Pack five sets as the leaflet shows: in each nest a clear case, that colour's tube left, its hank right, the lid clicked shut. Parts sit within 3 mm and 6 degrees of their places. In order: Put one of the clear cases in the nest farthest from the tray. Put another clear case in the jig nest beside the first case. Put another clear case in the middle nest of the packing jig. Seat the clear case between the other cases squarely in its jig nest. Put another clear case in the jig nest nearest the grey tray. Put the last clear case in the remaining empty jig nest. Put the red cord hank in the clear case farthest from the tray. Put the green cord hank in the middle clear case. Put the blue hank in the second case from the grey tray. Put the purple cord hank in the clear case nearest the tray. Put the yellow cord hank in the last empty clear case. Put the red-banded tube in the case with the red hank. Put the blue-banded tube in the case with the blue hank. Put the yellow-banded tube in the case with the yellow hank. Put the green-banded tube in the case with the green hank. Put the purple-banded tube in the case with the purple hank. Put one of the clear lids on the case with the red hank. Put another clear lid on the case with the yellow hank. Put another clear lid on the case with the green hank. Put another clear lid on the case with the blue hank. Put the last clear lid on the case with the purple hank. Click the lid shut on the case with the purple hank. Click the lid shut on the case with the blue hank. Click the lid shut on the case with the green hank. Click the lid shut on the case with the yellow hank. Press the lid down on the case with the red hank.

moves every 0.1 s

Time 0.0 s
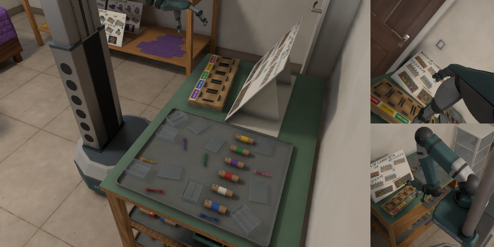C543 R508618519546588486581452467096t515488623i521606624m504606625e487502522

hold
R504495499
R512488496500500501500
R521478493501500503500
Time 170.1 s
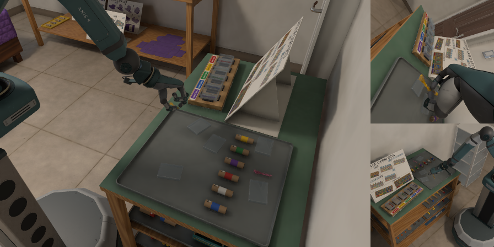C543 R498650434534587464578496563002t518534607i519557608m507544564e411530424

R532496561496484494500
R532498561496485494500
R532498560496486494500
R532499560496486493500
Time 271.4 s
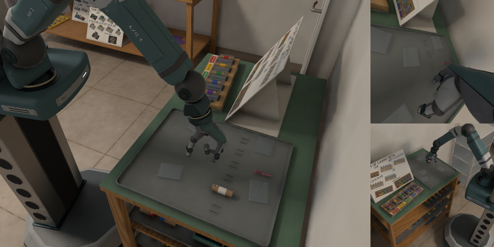C543 R513656381466593483594534501041t515508624i515586625m506543575e443537413

B516499449
R500500501 B513499460
B509499473
R500499501 B504499487
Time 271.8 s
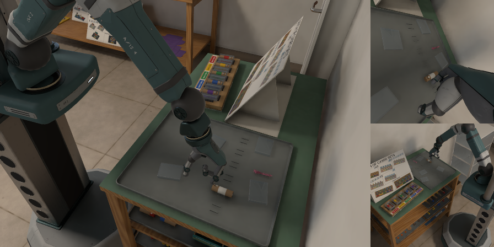C543 R511656366465593487594534492041t515508624i515586625m506543575e445537403

R500499502
hold
R500500500
hold
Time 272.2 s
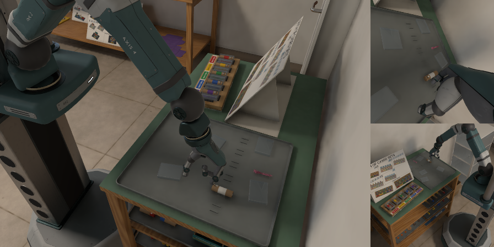C543 R511656366465593487594534491041t515508624i515586625m506543575e445537403

hold
hold
B500500500
hold
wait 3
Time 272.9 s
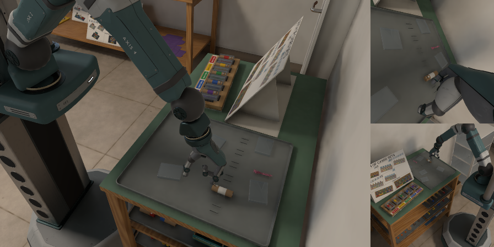C543 R511656366465593487594534492041t515508624i515586625m506543575e445537403

R509495507500500499500
R519490514501501497500
R531488524501504494500
R539489530502506491500
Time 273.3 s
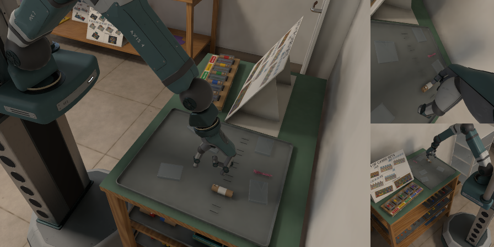C543 R520652373470595489595529489041t515508624i515586625m506543575e446537406

R546492536504509489500
R550496538505511487500
R551500540507512487500
R551504540508512486500
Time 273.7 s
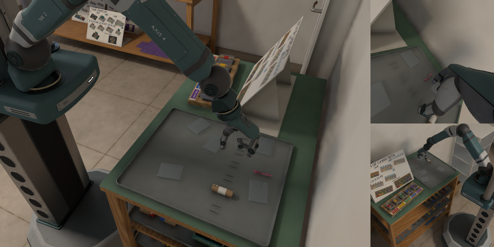C543 R541651389485599500596514476041t515508624i515586625m506543575e452540412

R551507540509512486500
R549511538509511487500
R544516534508509489500
R537519529507506491500
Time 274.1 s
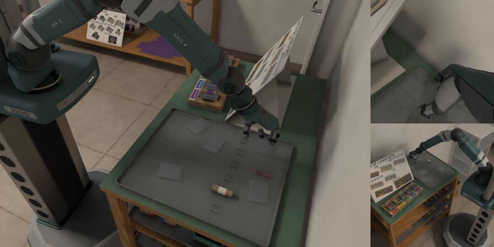C543 R560656403502599513593503463041t515508624i515586625m506543575e461549417

R525517520504504494500
R513512511502501497500
R506507505501500498500
R503504503
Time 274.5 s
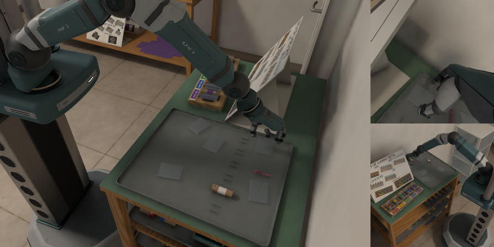C543 R566660408506599516592500462041t515508624i515586625m506543575e465556419

R502503502
hold
hold
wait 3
R499510499
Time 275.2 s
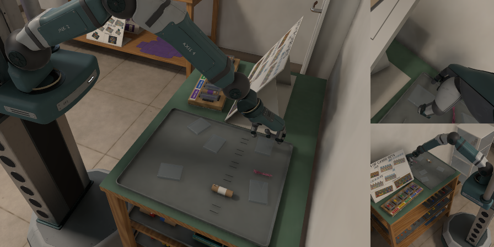C543 R566661408507599516592500462041t515508624i515586625m506543575e465557420

R499520499
R500524500
R500520500
R500511500
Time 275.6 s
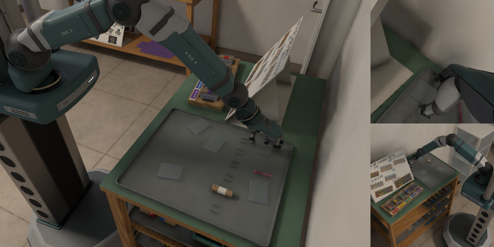C543 R566669408506599516592500462041t515508624i515586625m506543575e468561419

hold
hold
Rt500506500i500494500
Rt500502500i500499500m500500499
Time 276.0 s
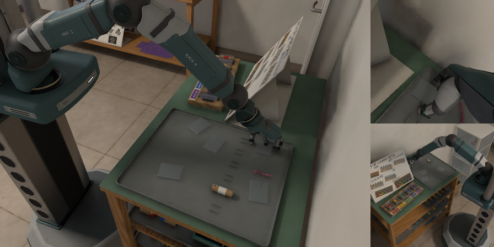C543 R566670408506599516592500462040t515508624i515583625m506543575e468562419

Rt500507500i500495500m500500498
Rt500510500i500493500m500500497
Rm500500497
R500497500t500510499i501493499m500500497
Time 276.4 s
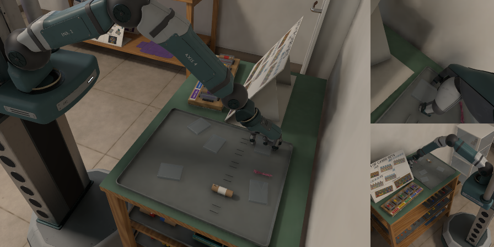C543 R566670408506599516592500462033t515513624i515578626m506543571e468562419

R500492499t500510499i501494499m500500497
R501484499t500509499i500493499m500500497
R500478500i500492499m500500497
R500479500m500500497
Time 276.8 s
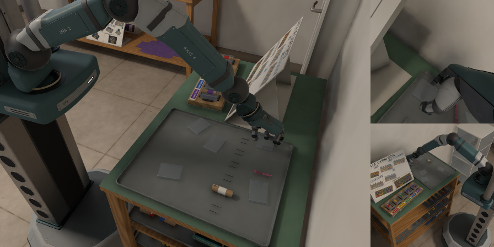C543 R566663408507598516592500462030t515515624i515578625m506544568e466558419

R500483500m500500497
R500491500
R500496500m500500497
hold
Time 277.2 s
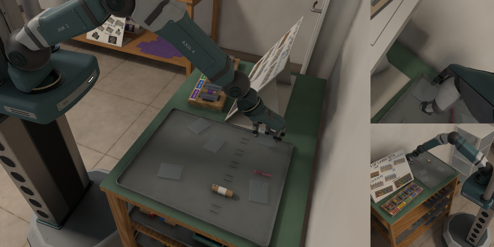C543 R566660408507599516592500462030t515515624i515578625m506544564e465556420

hold
R488496502m500501499
R475492504
R461485509499499500500
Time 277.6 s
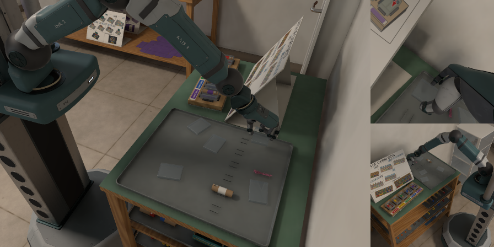C543 R560658409507599516592500462031t515515624i515578625m506544563e462551420

R453481514499497500500
R450477525497494500500
R453475535496490500500
R462477547494485500500
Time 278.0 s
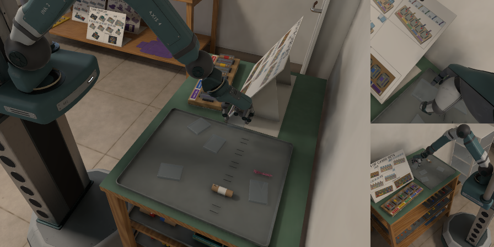C543 R541648420507599512596497472031t515515624i515578625m506545563e450535424

R473481556493480500500
R484487564491477500500
R493491569491475499500
R499497571491474498500
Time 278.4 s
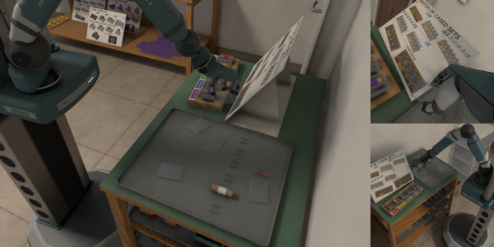C543 R534643444506600501600493504031t515515624i515578625m506545563e442528434

R504500572491474498500
R506503572490474497500
R507505572490474496500
R507506572491475495500
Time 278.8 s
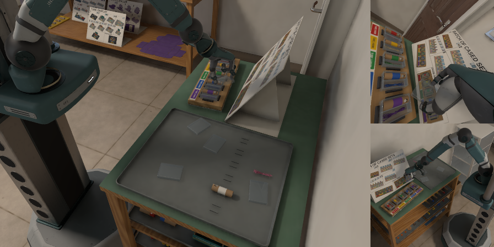C543 R537645471512599490591492540031t515515624i515578625m506545563e445531444

R507506572491475494500
R507505571491476494500
R507505571490476493500
R506503571490476493500
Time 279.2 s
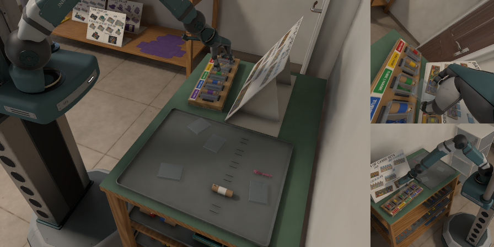C543 R541647498525595483572493569031t515515624i515578625m506545563e448538456

R505501571490476492500
R504497571491476491500
R503496569491477491500
R502497563492480491500
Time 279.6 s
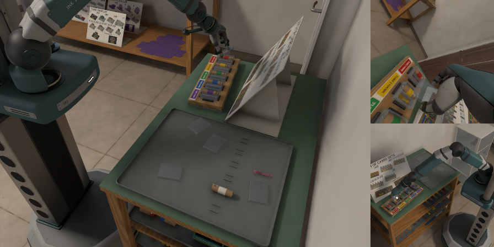C543 R543645525542589481546498589031t515515624i515578625m506545563e450546468

R501501553493483492500
R500506535496489495500t502507499
R499510518498495497500
R499509507500498499500
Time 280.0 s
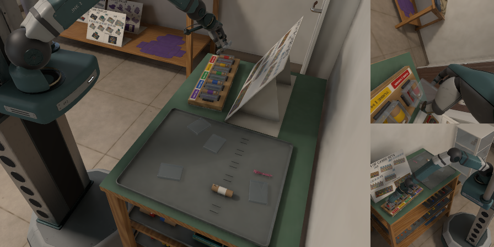C543 R544648537550585482534500594031t516515624i515578625m506545563e451553475

R499505504
hold
hold
R500500500t499507500
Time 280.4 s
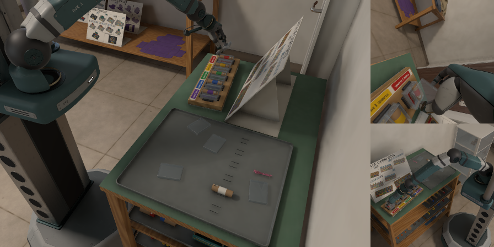C543 R544649538550585483533500594031t516515624i515578625m506545563e451554475

hold
hold
hold
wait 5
R500508500
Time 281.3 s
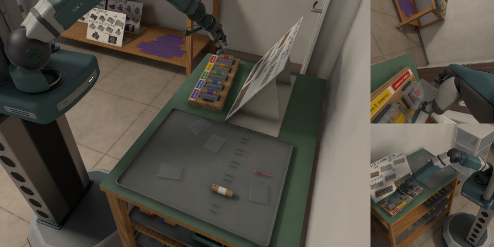C543 R544649538550585483533500594031t515515625i515578625m506545563e451554475

R500515500
R502517499500499499500
R504513499
R505509498500500499500
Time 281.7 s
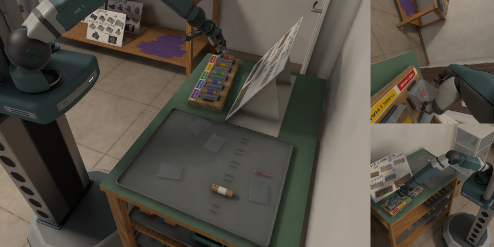C543 R544655537550585483533500594031t515515625i515578625m506545563e453557476

R505505498500500499500
R505504498
R505504498500500499500
R505505498
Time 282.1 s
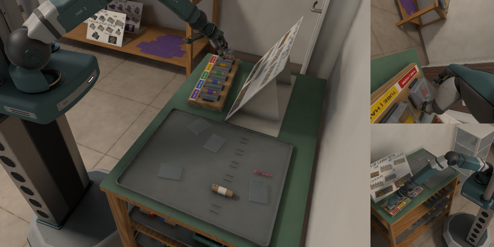C543 R547657537551584482533500594031t515515625i515578625m506545563e454560476

R504505498500500499500
R503506499t500509499i501492500
R502506499
R501505499
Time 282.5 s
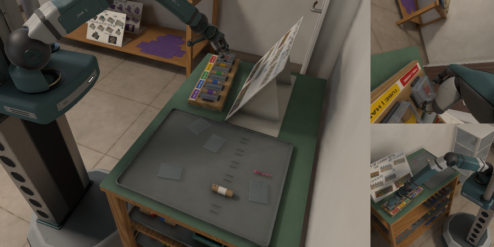C543 R548660536552584482533500594029t516516625i515576626m506545563e455562477

R500504500
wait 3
Rt500505499i500496499
Rt500501500i500499500
Rt500498500i500502500
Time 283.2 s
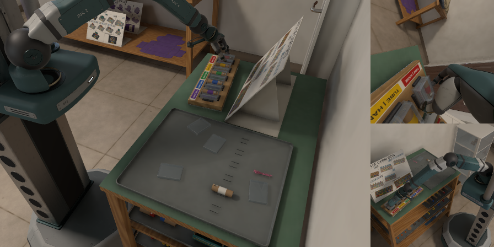C543 R548660536552583482533499594031t515515624i515578626m506545563e455562477

Rt500496500i500503500
Rt500495500i500506500m500499503
Rm500499506
Rt500499500i500502500m500500506
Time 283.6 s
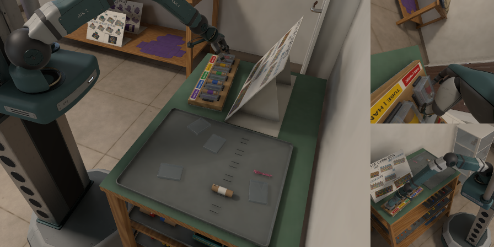C543 R548661536552583482533500594038t515510624i515583626m506543567e456562477

Rm500500506
R499494499m500500506
R498483498
R490478488500501500500
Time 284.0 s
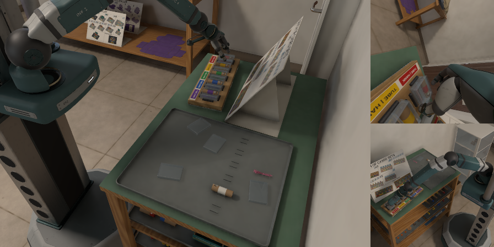C543 R547656536552583482533499594037t515511624i515583626m506543573e455560476

R476482471500502501500m500500501
R468489454501505502500t500497500i500502500
R469492443502508503500
R475494436502511504500
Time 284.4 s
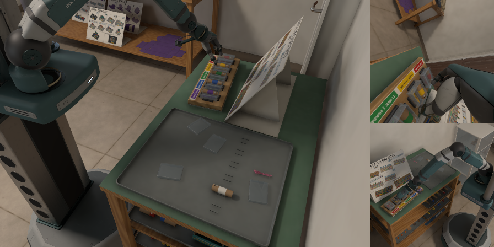C543 R535652517549585480541498591040t515509624i515585626m506543574e449545468

R480495433503513505500
R484496432503515505500
R488497430503516505500
R491498429503517505500
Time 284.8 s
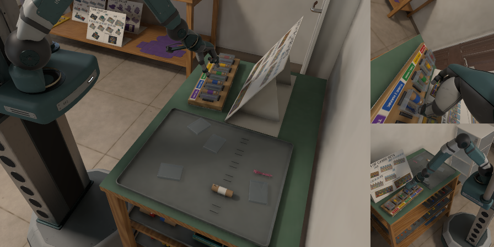C543 R528650490539589475559497581041t515508624i515585626m506543574e444534457

R494498428504518505500
R497498427504519504500
R499499426504520504500
R501500426504520504500
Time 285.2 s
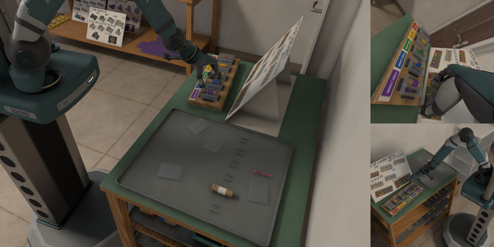C543 R526650462526592473578496563041t515508624i515585626m506543574e442529445

R502501426505521504500
R504501426505522504500
R506501426505522503500
R508502425505521502500
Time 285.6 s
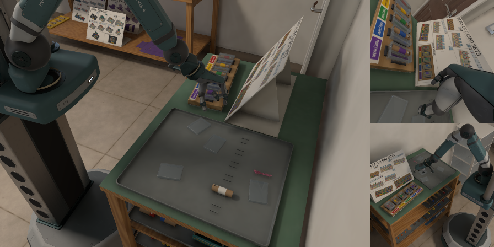C543 R527651434514596474593497536041t515508624i515585626m506543574e442529434

R509503425505521502500
R512504425505521502500
R514505426505520502500
R516506427505519501500
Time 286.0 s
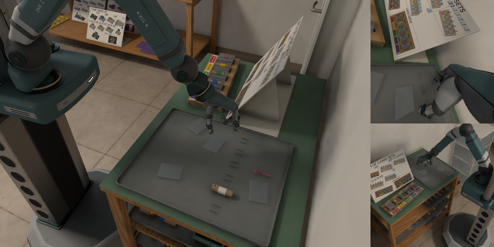C543 R532652406504598478600498509041t515508624i515585626m506543574e446532423

R518507428504518501500
R522509428504517501500
R526511431504516500500
R530512438504513500500
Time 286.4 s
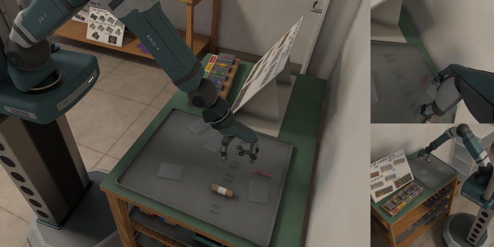C543 R541656379498599485599500485041t515508624i515585626m506543574e452541411

R532513447502510500500
R529512461501506499500
R521509476500503499500
R513505487
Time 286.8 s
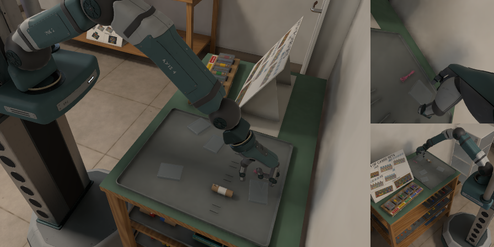C543 R552660366497599487597500478041t515508624i515585626m506543574e459554404

R507503494
R504502497
R502501498
hold
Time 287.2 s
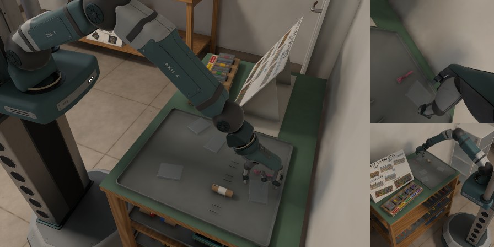C543 R553661365497599487597500478041t515508624i515585626m506543574e460556403

hold
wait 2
R500510500501501500500
R500519500
R500523500
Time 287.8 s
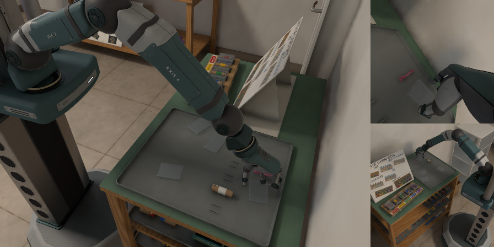C543 R553665365497599487597500477041t515508624i515585626m506543574e461558402

R500519500
R500511500
hold
hold
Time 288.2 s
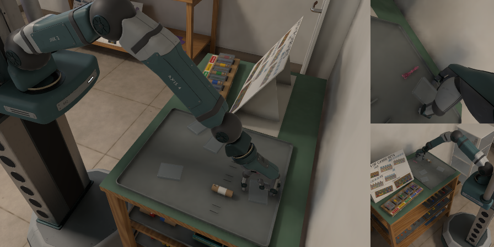C543 R553670365497599487597500477039t514509624i515584626m506543574e463562402

Rt500506500i500495500
Rt500502500i500499500
Rt501506500i501495500m500500498
Rt501508500i501492500m500500497
R499501500m500500497
R499497500t501508499i501492499m500500497
R499491500t501508499i501492499m500500497
